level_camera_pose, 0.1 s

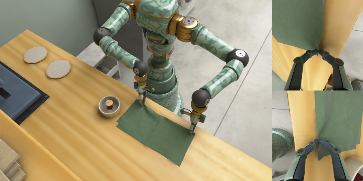R -14 828 491, 3 89 -46, -54 -37 -75, 0, tips 0 -3 98, 0 7 99. L 194 827 341, -9 92 -39, 55 37 75, 0, tips 0 7 96, 0 -4 95. Camera 845, -5 83 56, 100 5 0
R497707373503589454446463425000t500500500i500500500 L548707335491592461555537575000t500500500i500500500

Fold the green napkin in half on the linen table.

R497707372t500519488i500474484 Lt500494497i500506498
